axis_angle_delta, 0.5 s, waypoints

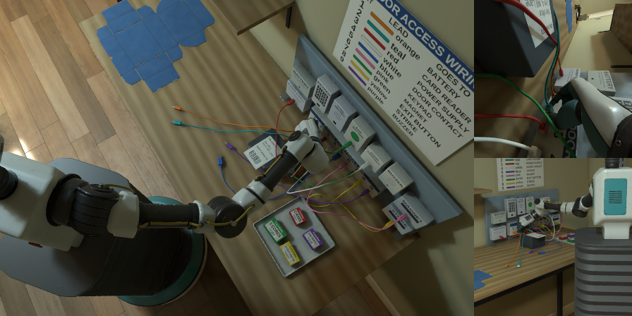R 529 -626 65, 54 -39 -74, 60 80 1, 3, tips 17 35 124, 16 60 125, 6 45 63, -10 43 56, -22 42 51. Base. Camera -46 -584 1216, 33 15 -93, 31 -95 -5

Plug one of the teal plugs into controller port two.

position: 0.9 -1.0 0.1; rotation: -0.53 0.33 0.78 3.5; gripper: 0.0; thumb: 0.2 3.3 -1.6; index: 0.6 -3.5 -1.9; middle: 0.0 0.0 0.1; ring: 0.0 0.0 0.0; little: 0.1 -0.1 0.0
base: 0.0 0.0 0.0
